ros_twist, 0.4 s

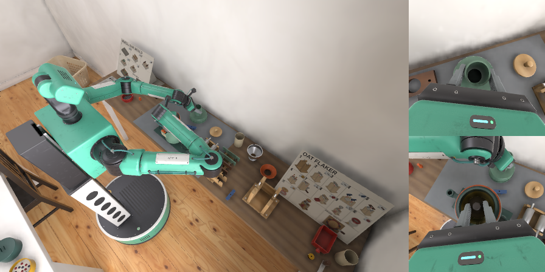R 471 -110 215, 46 36 -81, 61 -79 0, 30. L 720 -104 81, 56 -30 -77, -47 -88 0, 55. Base. Camera 17 -826 1158, 42 40 -81, 68 -73 -1

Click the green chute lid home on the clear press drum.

right_twist: {linear: {x: -0.001, y: -0.001, z: 0.014}, angular: {x: 0.00, y: 0.00, z: 0.00}}
right_gripper: {position: 0.030}
left_twist: {linear: {x: 0.001, y: 0.001, z: 0.016}, angular: {x: 0.00, y: 0.01, z: 0.00}}
left_gripper: {position: 0.040}
cmd_vel: {linear: {x: 0.000, y: 0.000}, angular: {z: 0.000}}
